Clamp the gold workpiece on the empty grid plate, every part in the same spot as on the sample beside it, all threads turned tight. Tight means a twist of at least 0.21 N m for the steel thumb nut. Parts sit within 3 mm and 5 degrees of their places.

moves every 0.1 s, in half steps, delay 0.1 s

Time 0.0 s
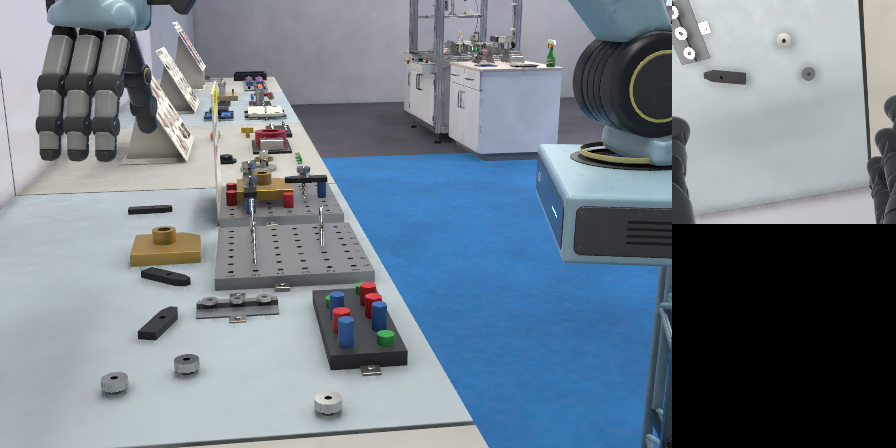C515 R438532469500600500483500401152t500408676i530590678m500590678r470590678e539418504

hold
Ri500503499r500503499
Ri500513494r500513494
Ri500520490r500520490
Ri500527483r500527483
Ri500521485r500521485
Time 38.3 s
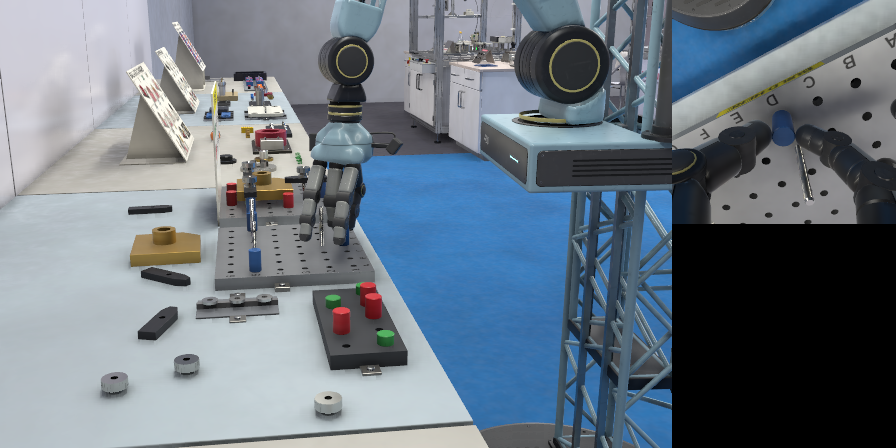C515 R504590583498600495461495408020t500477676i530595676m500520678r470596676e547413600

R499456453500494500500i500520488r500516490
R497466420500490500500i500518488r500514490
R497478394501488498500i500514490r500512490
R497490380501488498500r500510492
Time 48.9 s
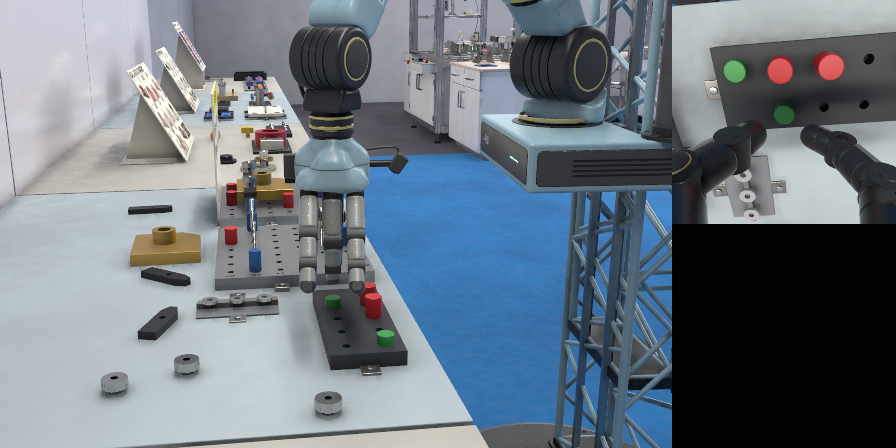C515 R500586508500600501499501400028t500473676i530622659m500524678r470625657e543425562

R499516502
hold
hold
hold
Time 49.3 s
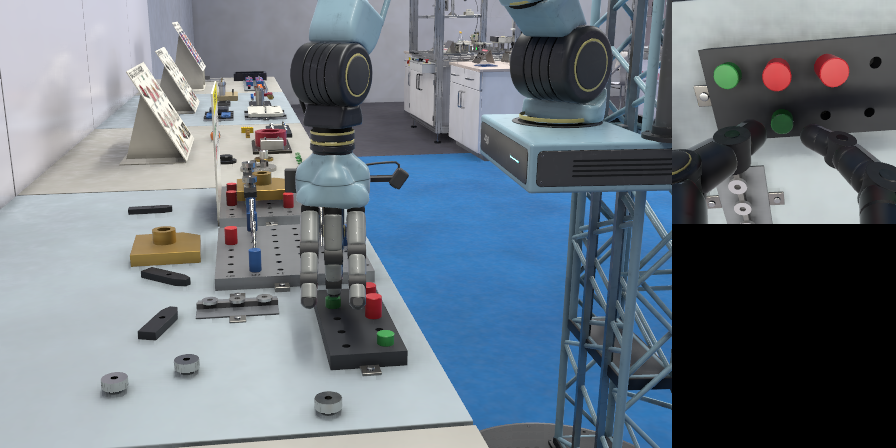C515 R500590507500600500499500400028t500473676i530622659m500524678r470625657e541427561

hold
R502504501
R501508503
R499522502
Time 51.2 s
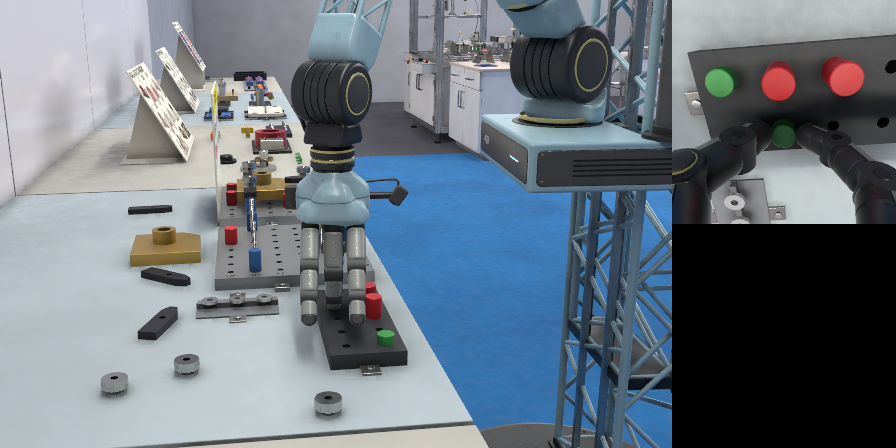C515 R500596508500600500499500400019t500478676i530625657m500520678r470625657e538430558

Rt500507497i500493506m500487495
Ri500492506m500488496r500492506
Ri500492506r500492506
Ri500492506r500492506
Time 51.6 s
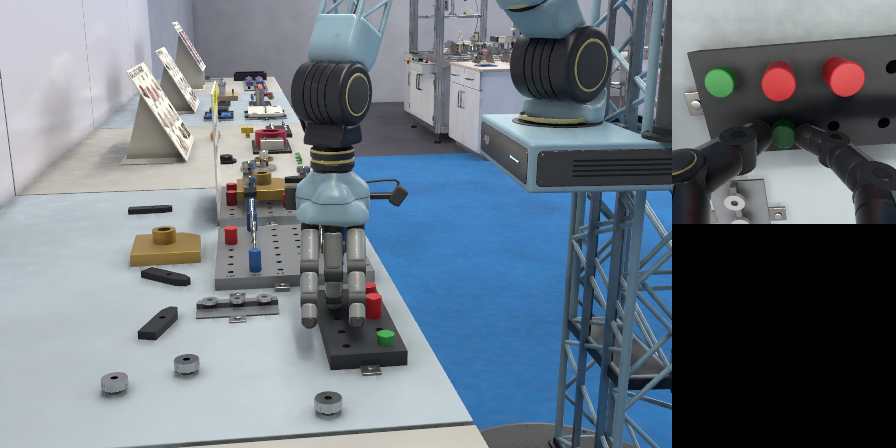C515 R500596508500600500499500400017t500478675i530618662m500518677r470618662e538430558

Ri500492505r500492505
Ri500492505r500492505
Ri500492505r500492505
R503494499i500492505r500492505
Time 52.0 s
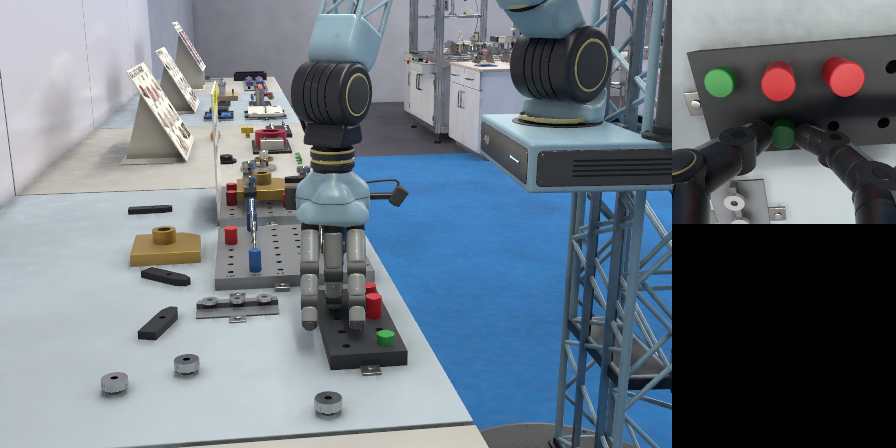C515 R500596508500600500499500400017t500478675i530608669m500518677r470608669e538430558

R503480499i500492504r500492505
R498464513i500493503r500494503
R493456532500498500500i500494503
R485462562500496500500e516468548
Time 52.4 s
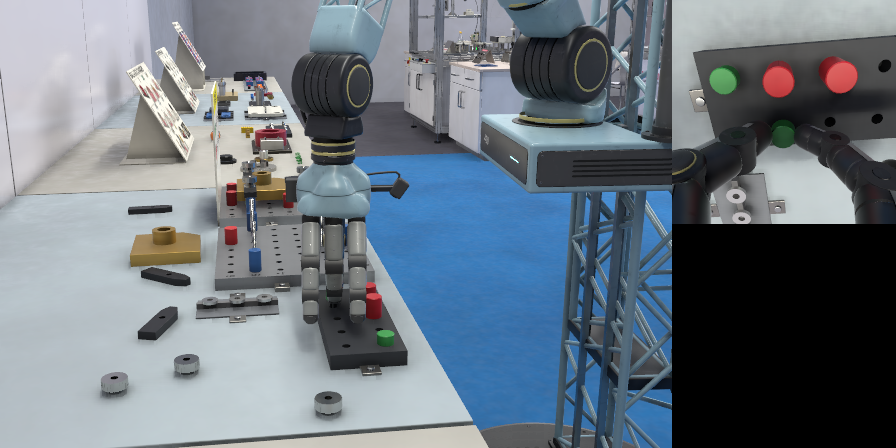C515 R500593509500600500499500400017t500478675i530598675m500518678r470599675e540427560

R480476593500494500500r500498501e506472559
R476488615500494500500e497476568
R472496623500494500500e492482570
R474500623501494498500e491486567
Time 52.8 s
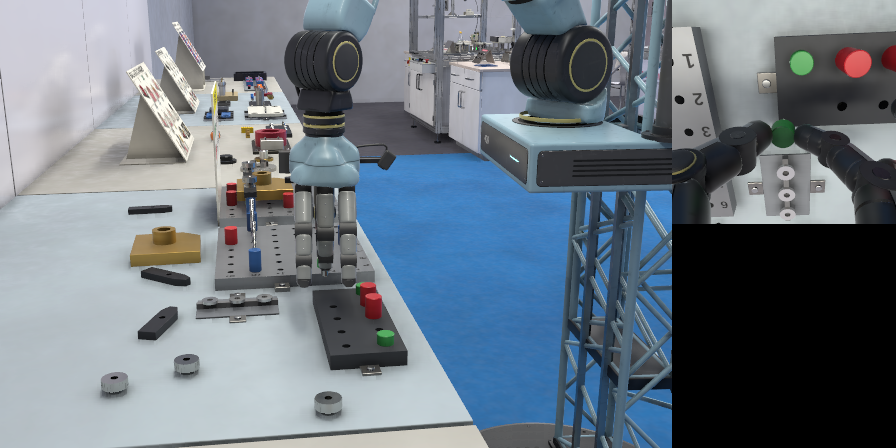C515 R496587527499600500503500400017t500478675i530595676m500518678r470596676e542421573

R474500623501494498500
R473500625500494500500
R473500625502494501500
R475500617502494501500
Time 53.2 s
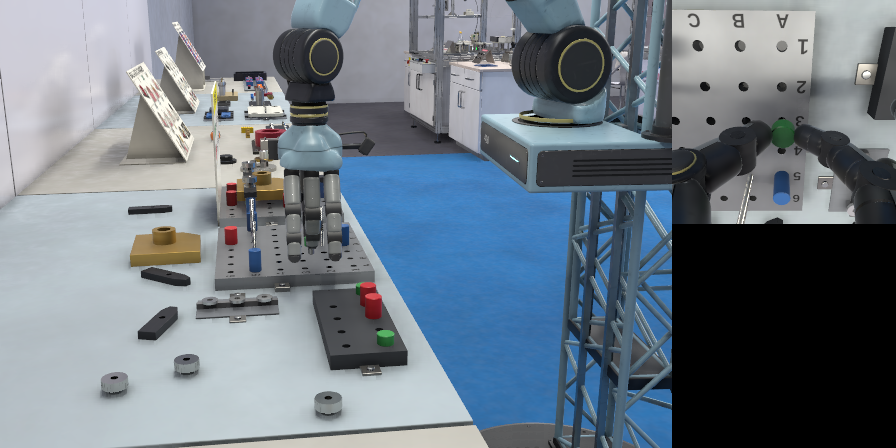C515 R490587554500600499508499400017t500478675i530595676m500518678r470596676e540418589

R478500607503494499500
R482506585
R489516553500498500500
R495522524
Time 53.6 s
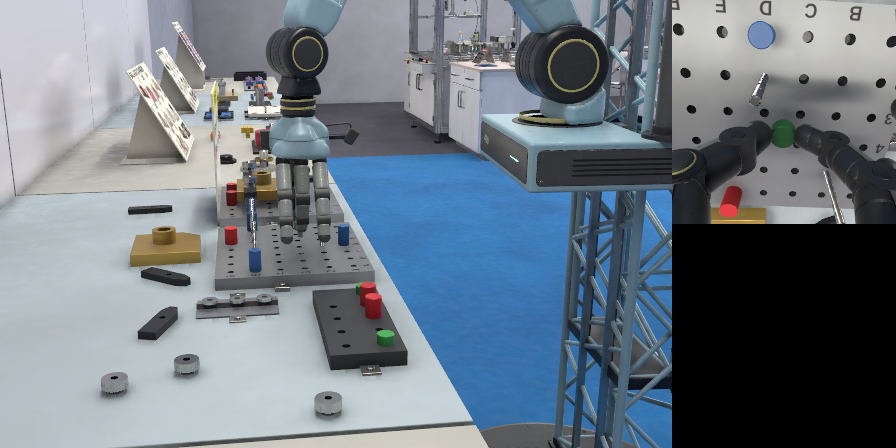C515 R485587577500600500512500401017t500478675i530595676m500518678r470596676e538418601

R498518508502500501500
R499510502
R503504499
hold
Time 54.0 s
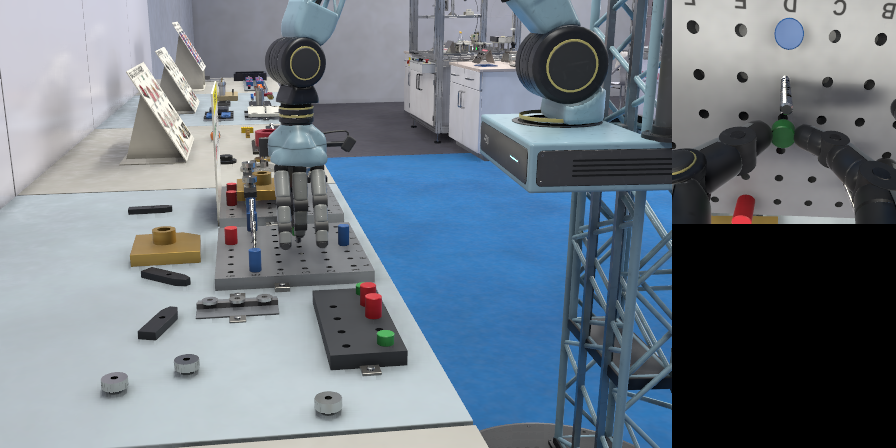C515 R485591580500600500512500401017t500478675i530595676m500518678r470596676e535420602

R500500500
hold
R500502500
R502506501
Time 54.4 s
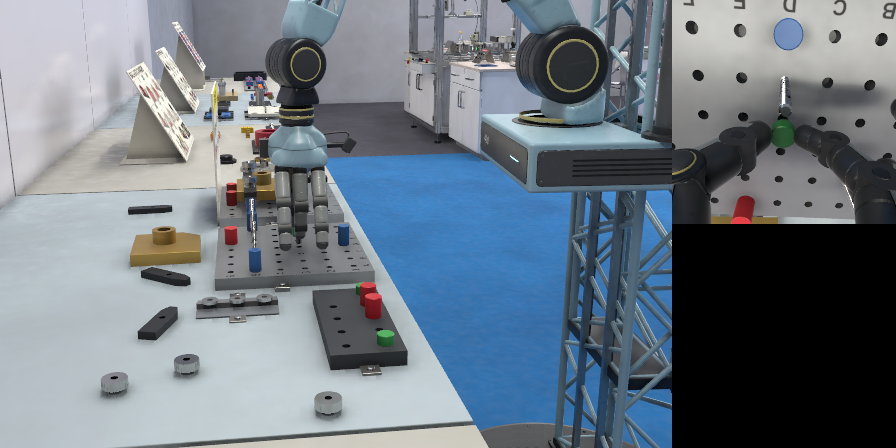C515 R485591580500600500512500401017t500478675i530595676m500518678r470596676e535420602

R502510501
R499510502
R497514501
R500518500
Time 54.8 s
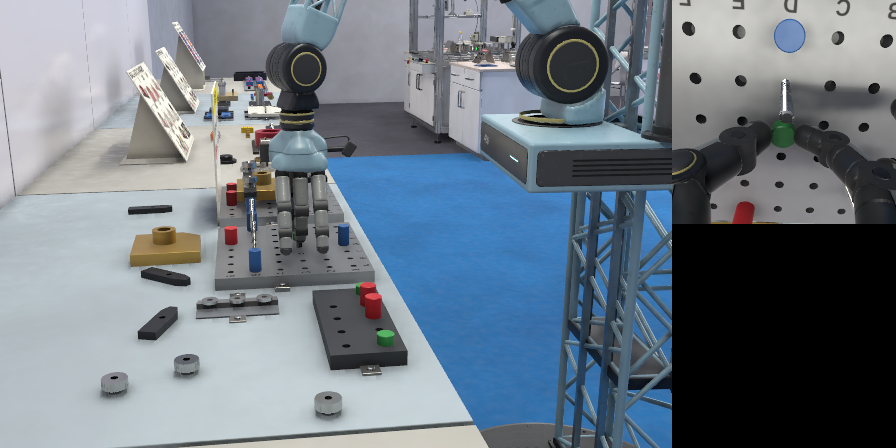C515 R485593580500600500512500401017t500478675i530595676m500518678r470596676e534421602

R500516500
R500508500
hold
hold
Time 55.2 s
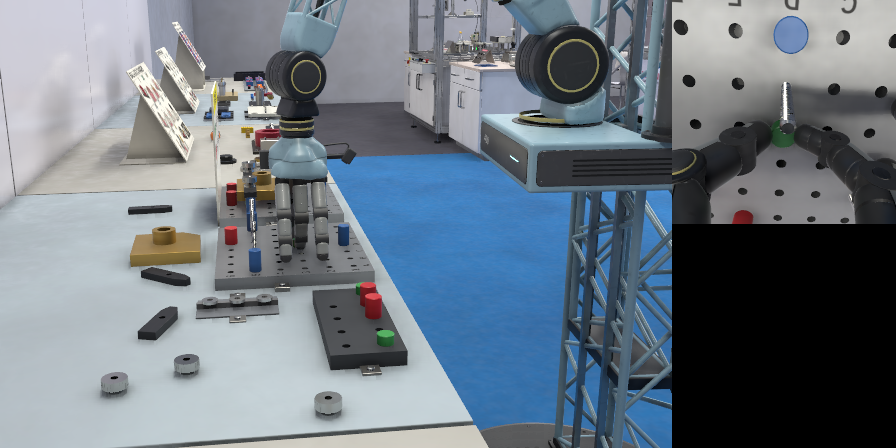C515 R485596580500600500512500401017t500478675i530595676m500518678r470596676e531423601

R500500500t500505498m500492497r500499500
Rt500502499m500497499
Rt500499500m500501500r500501500
Rr500501500
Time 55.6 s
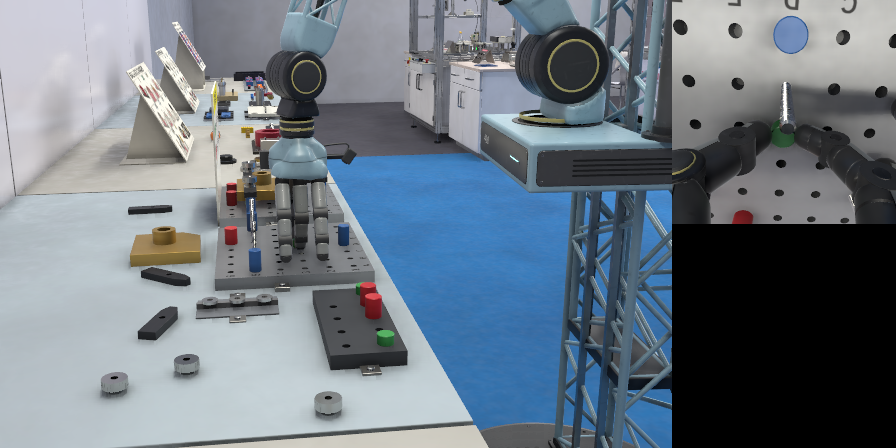C515 R485596580500600500512500401018t500478675i530595676m500519678r470594676e531423601

R500498500t500499500m500501500
R500494500t500499500
R500480500t500497500m500502500
R502468496
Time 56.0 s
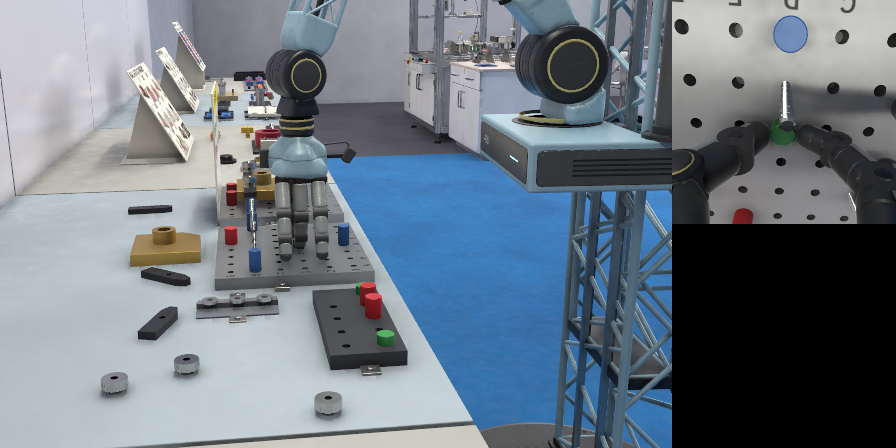C515 R485595580500600500512500401021t500476675i530595676m500520678r470596676e531422601

R503458477500504500500t500498500i500512493m500503500r500512493
R502456452500508500500i500518490m500503500r500520488
R505466418500514500500i500520488r500520487
R509478393500518500500i500518488r500516489
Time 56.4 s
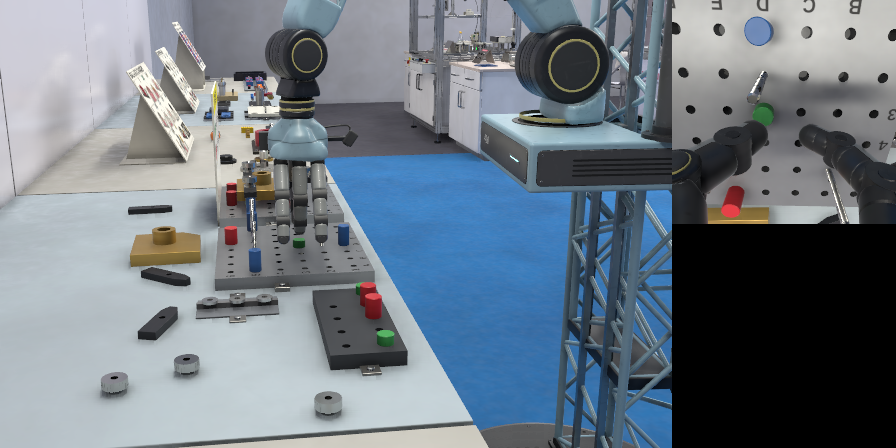C515 R485587573499600500508500400026t500474675i530608669m500523678r470610668e538418600

R513490381501520498500i500512491r500510492
R518496379501520498500i500507494r500507494
R520498380500520500500i500503497
R525500383498520499500i500503497r500505496
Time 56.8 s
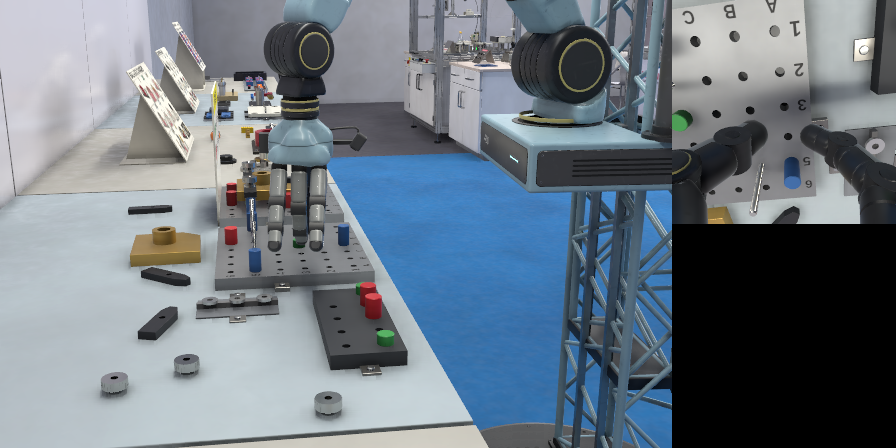C515 R488584547500600501493501400027t500474675i530622660m500524678r470621661e541418586

R529500385497520501500i500505496
R531500386497520501500e520512429
R538500385500520500500i500503498r500501499
R541500386500520500500
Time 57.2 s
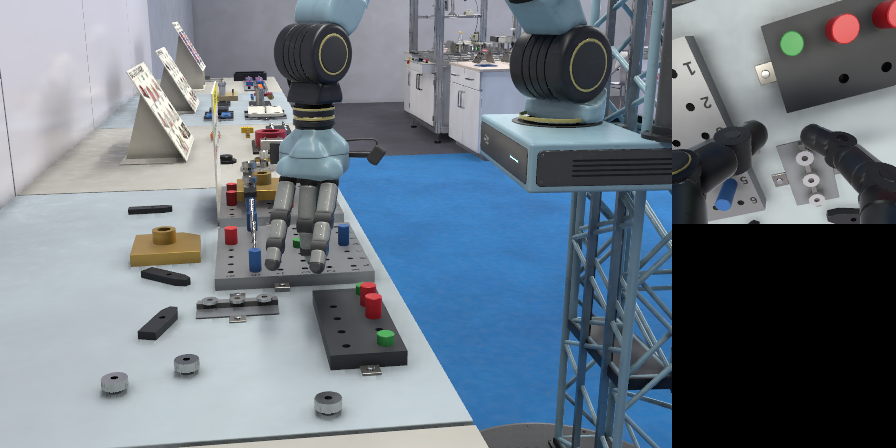C515 R494584522500600500477500403027t500474675i530625657m500524678r470625657e543421571

R543500387498520499500
R547498389497520501500
R551498389497520501500
R556500394498520499500
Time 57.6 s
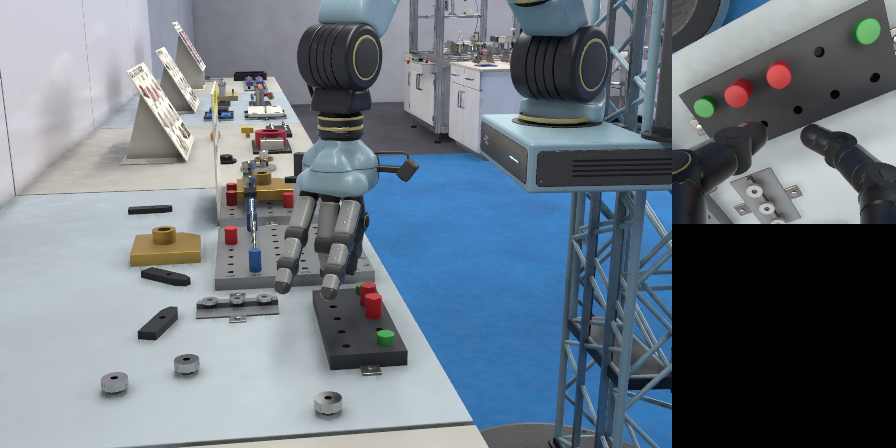C515 R504584497500600500462500407027t500474675i530624658m500524678r470625657e549425556

R552506405500518500500
R546512418500514500500
R532518445498510499500
R516524472497506501500
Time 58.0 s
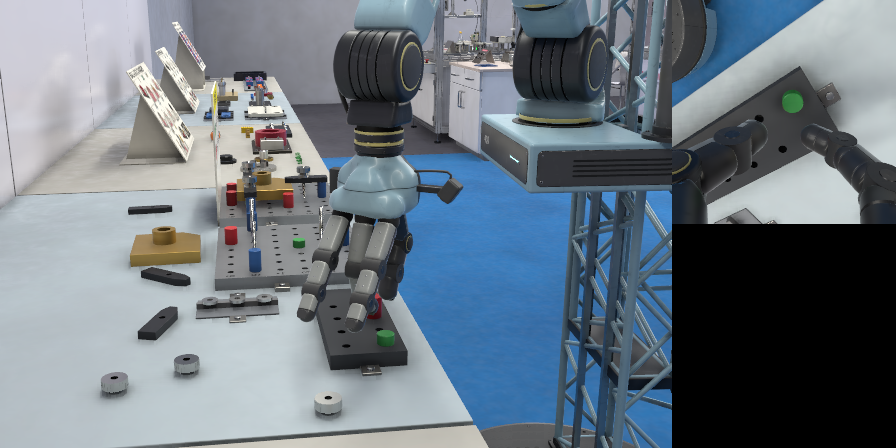C515 R515586477500600501451501413027t500474675i530624658m500524678r470625657e554429543

R506522492
R503514499
R501508503
R499502502
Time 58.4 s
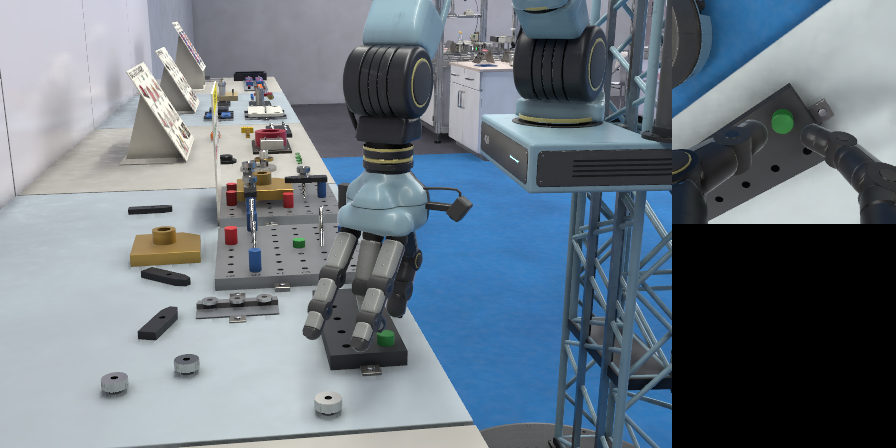C515 R516590475500600500449500414027t500474675i530624658m500524678r470625657e554432539

hold
hold
R499502502
R499508502
R502522501
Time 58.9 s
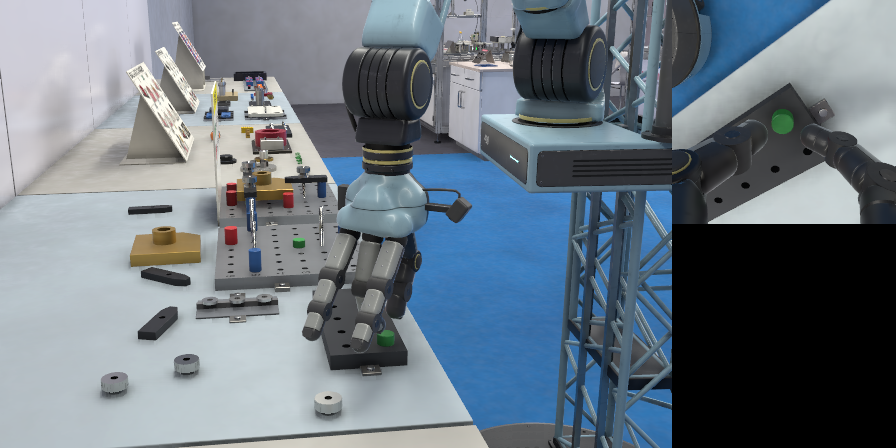C515 R516591475500600500449500414027t500474675i530624658m500524678r470625657e554432539

R502534501
R500528500
R500514500
hold
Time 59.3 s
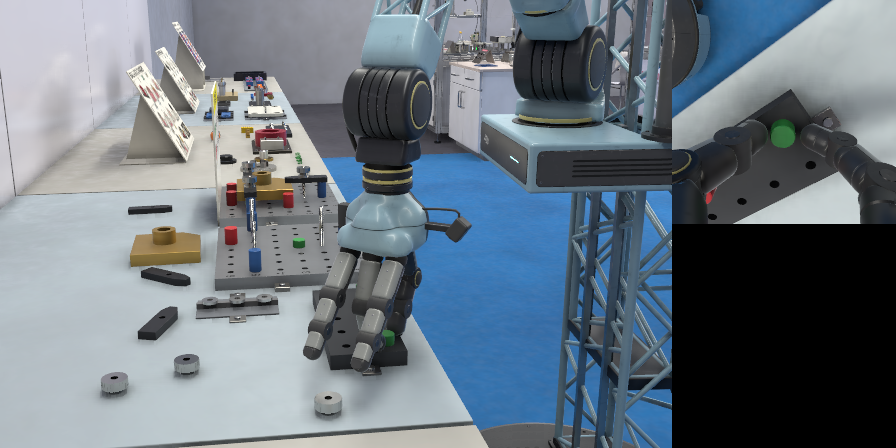C515 R516596475500600500449500414027t500474675i530624658m500524678r470625657e552435536

hold
R500502500t500499501
hold
Rt500500501m500499500
Rt500504500m500496500
R499504502
Rt500505500m500496500
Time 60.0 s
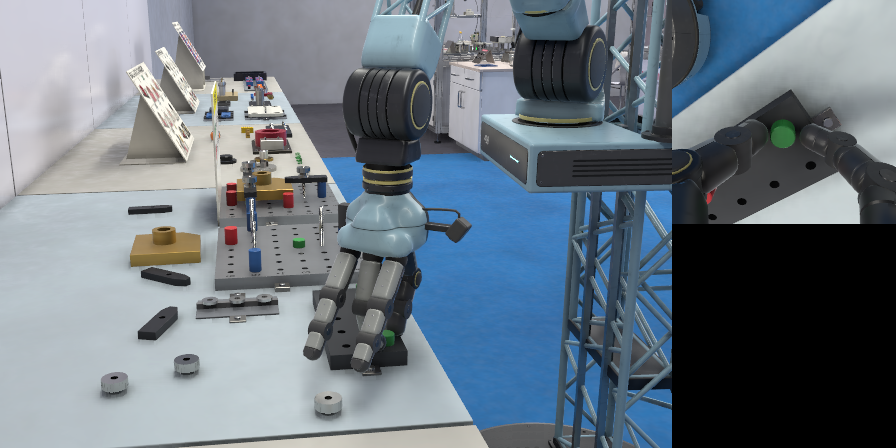C515 R516596475500600500449500414025t500475676i530624658m500523678r470625657e552435536

R500504500m500496500
Rt500504500m500496500
Rt500501500m500499500
Rt500503499i500499500m500495498r500497502
Rt500506498i500496503m500491497r500494505
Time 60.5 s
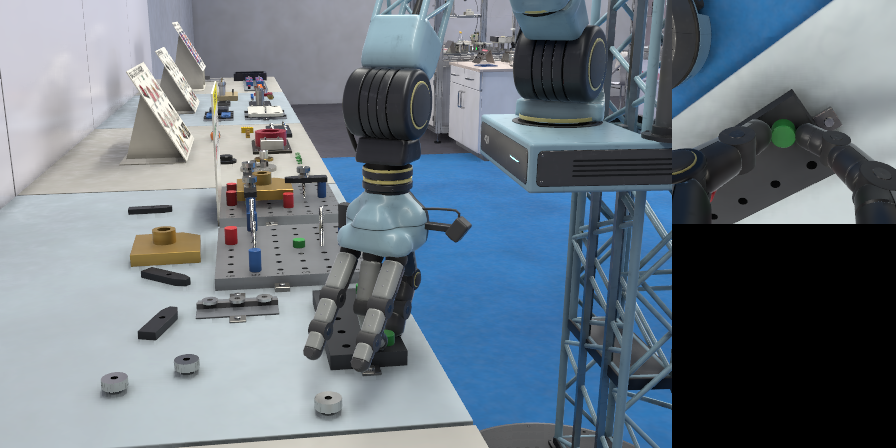C515 R516596476500600500449500414019t500477676i530623658m500520678r470625657e552435536

Rt500507498i500492506m500489496r500493506
Ri500493505r500492506
Rt500508497i500495503r500492506
Ri500499501m500490496r500492506
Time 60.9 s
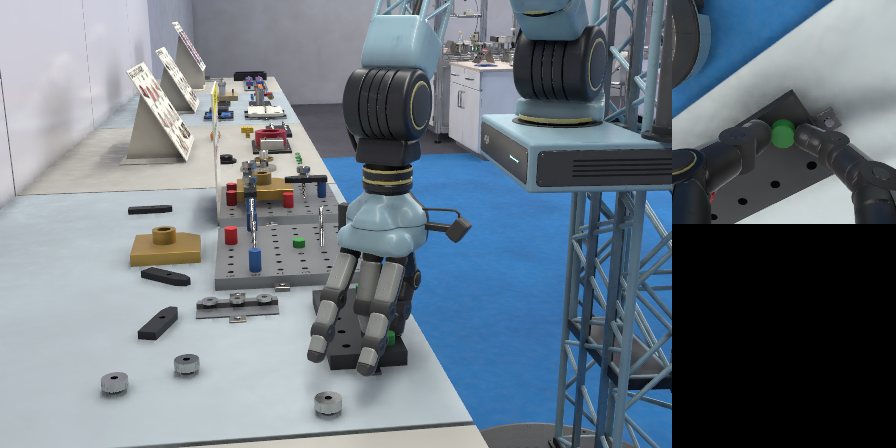C515 R516596476500600500449501414017t500478676i530609670m500518678r470616664e552435536

Rt500508498i500501499r500492505
Rr500492505
R500500500i500501499r500492505
R500488500i500496502r500492505
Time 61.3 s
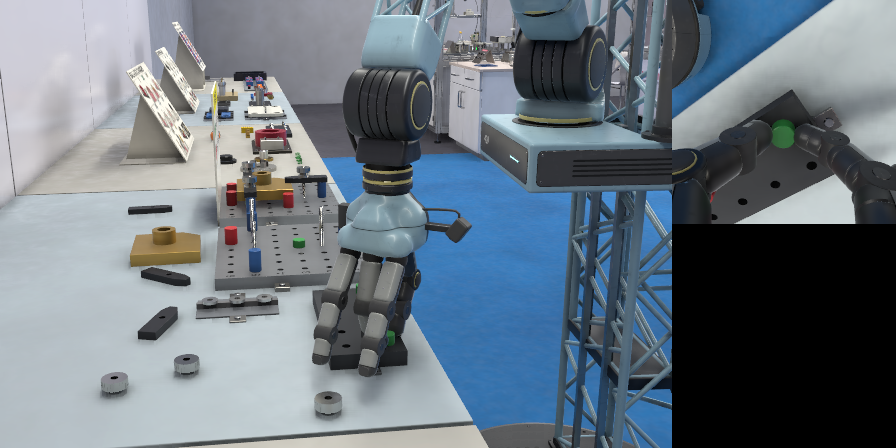C515 R516596476500600500449500414017t500478675i530608670m500518678r470606670e552435536

R499472502i500495503r500492504
R496452509i500495503r500495502
R490438520i500495502m500489496r500497501
R476434548r500497501
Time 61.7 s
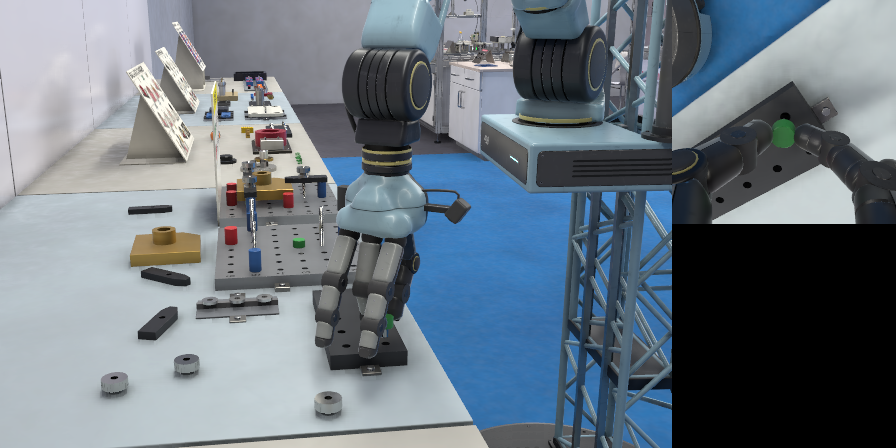C515 R515589477500600500449500414017t500478676i530603673m500518678r470598675e554432539

R463438578i500497501
R455452598i500495502
R450466605
R448480608
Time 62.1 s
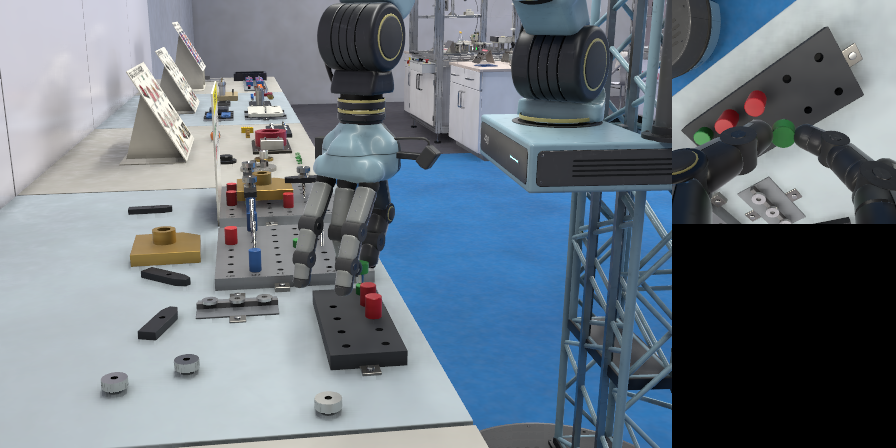C515 R507577494500600499449499414017t500478676i530597675m500518678r470595676e555422554

R446486612
R448490613
R446494612
R446498612e487492545
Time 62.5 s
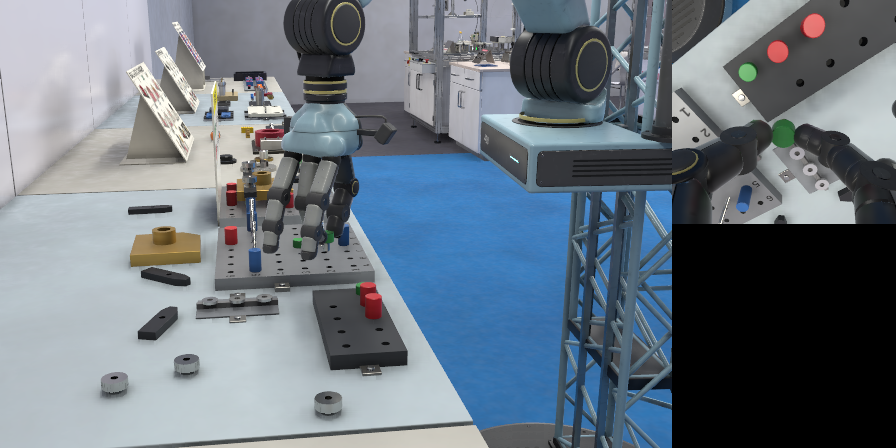C515 R496574518500600499449499414017t500478676i530595676m500518678r470595676e552417568

R446500612
R447500610
R448500613
R448500613
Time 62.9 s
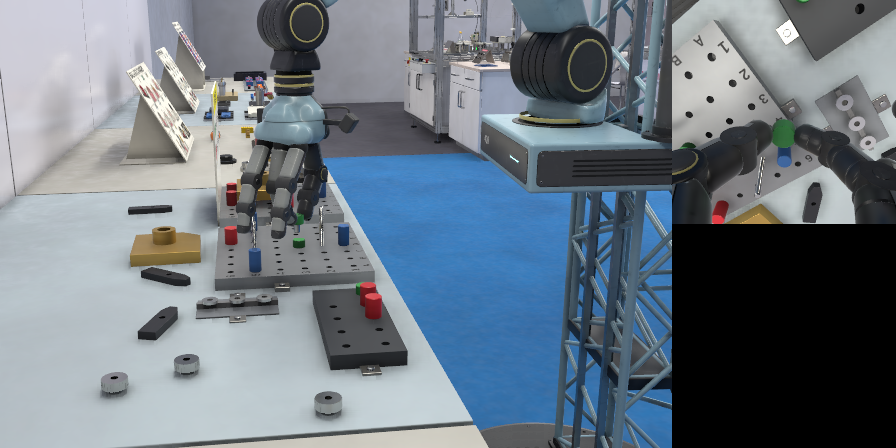C515 R484574542500600499449499414017t500478676i530595676m500518678r470595676e549416578

R446500612
R446500612
R447502610
R449508611
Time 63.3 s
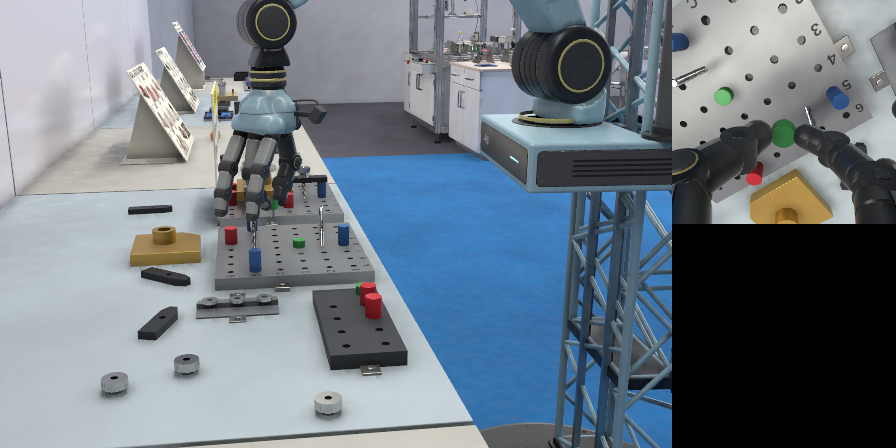C515 R473575567500600499449500414017t500478676i530595676m500518678r470595676e544416589

R450520605
R461546577
R479566546
R493562519
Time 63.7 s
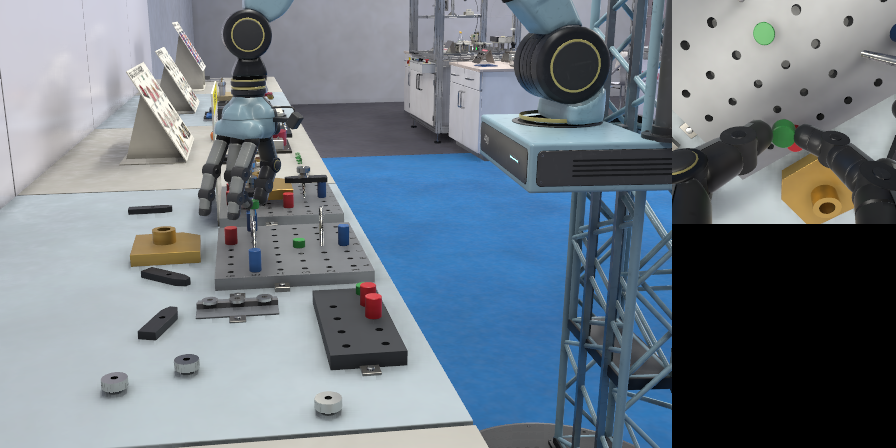C515 R464582586501600499449500414017t500478676i530595676m500518678r470595676e535420598

R497546505
R500528500
R501518498
hold
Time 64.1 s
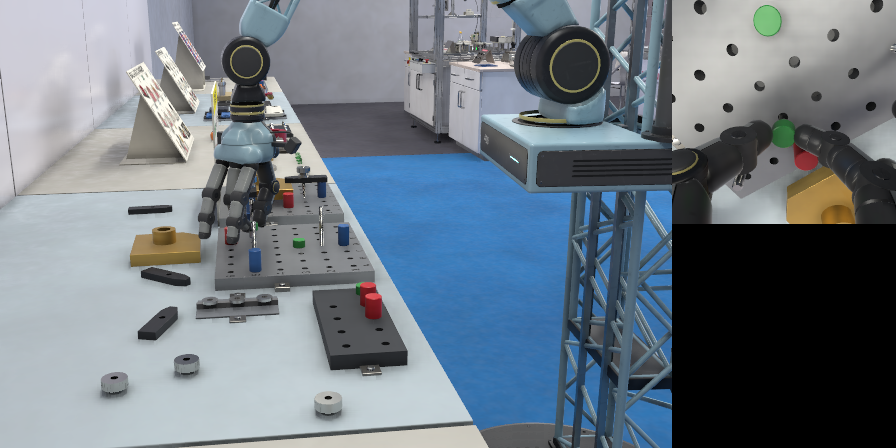C515 R463591588500600500449500414017t500478676i530595676m500518678r470595676e528425599

hold
hold
R502502501
R502506501502500501500
R502510501
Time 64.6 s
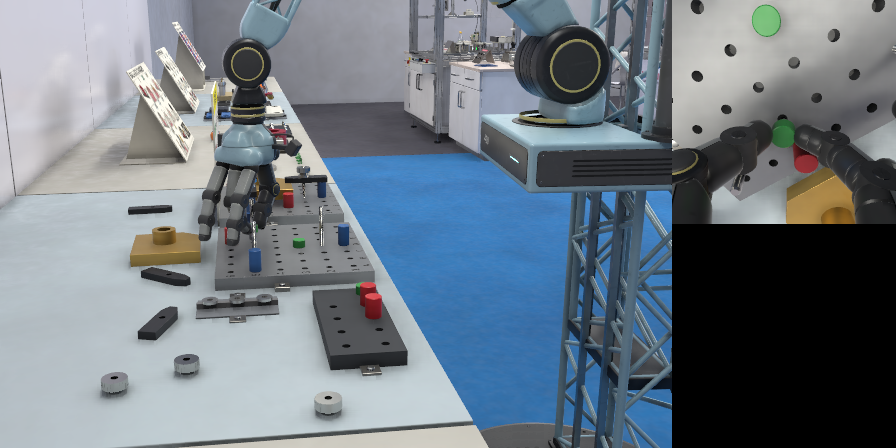C515 R463592588500600500449500414017t500478676i530595676m500518678r470595676e527426598

R503512499
R500516500
R500520500
R500514500
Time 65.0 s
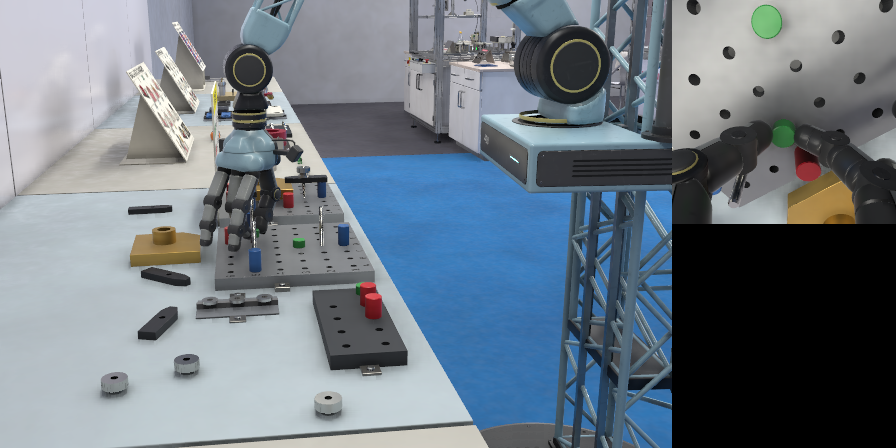C515 R464594588500600501449500414017t500478676i530595676m500518678r470595676e525427597

hold
hold
hold
Rt500506498m500492498
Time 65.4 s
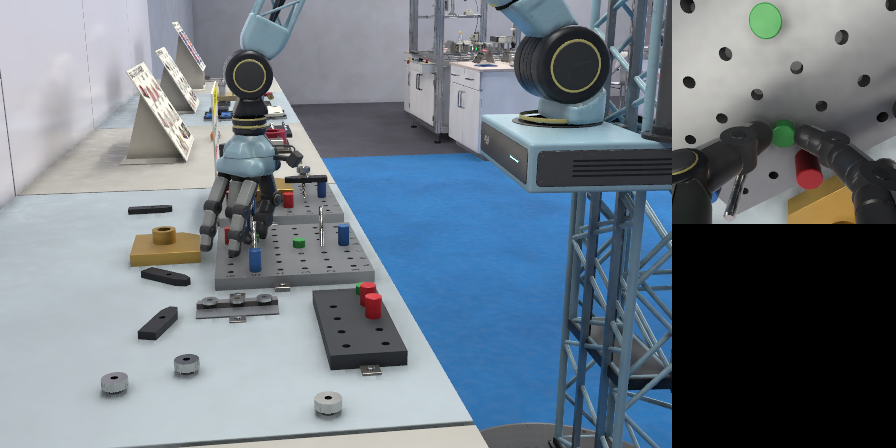C515 R464596588500600501449500414017t500478676i530595676m500518678r470595676e524428597

R500502500t500502499m500497499
Rt500499500m500500499
R500500500m500500499
R500498500t500499500m500501500
